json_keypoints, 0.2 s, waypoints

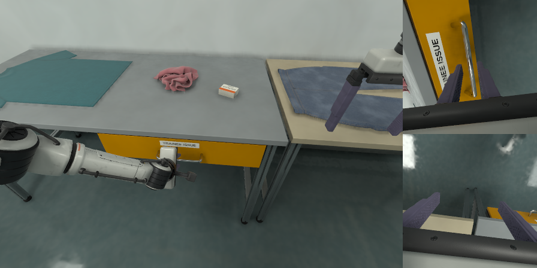R 529 -325 371, 0 0 -100, 0 100 0, 128. L 636 153 62, 74 0 -67, -67 0 -74, 31. Base. Head 6 43. Camera 152 8 666, 73 7 -68, 10 -100 0
{"right": {"points": [529.3, -325.1, 490.6, 529.3, -399.1, 370.7, 529.4, -251.1, 370.6]}, "left": {"points": [547.0, 153.1, 142.3, 618.8, 152.8, 42.8, 653.3, 152.6, 81.1]}, "base": [0.0, 0.0, 0.000], "head": [0.099, 0.750]}

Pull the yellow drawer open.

{"right": {"points": [529.4, -325.2, 490.6, 529.3, -399.2, 370.6, 529.4, -251.2, 370.6]}, "left": {"points": [559.1, 152.5, 130.3, 631.0, 152.0, 30.8, 665.5, 151.9, 69.1]}, "base": [0.2, 0.0, 0.000], "head": [0.097, 0.750]}
